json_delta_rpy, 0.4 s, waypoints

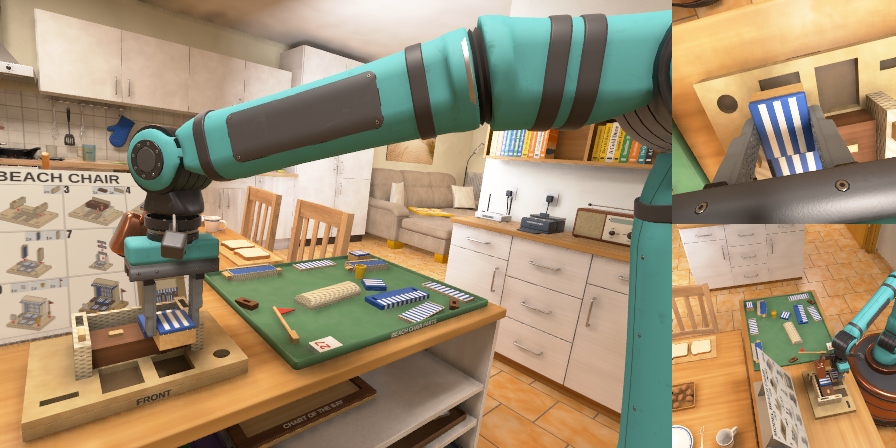R 380 524 890, -1 0 -100, -41 91 0, 45. Base. Camera -127 427 1136, 95 -24 -18, -22 -97 9

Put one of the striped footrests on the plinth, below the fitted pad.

{"arm": {"position": {"x": 0.1, "y": -0.3, "z": -31.7}, "rotation": {"roll": 0.1, "pitch": -0.1, "yaw": 0.0}, "grip": 0.32}}
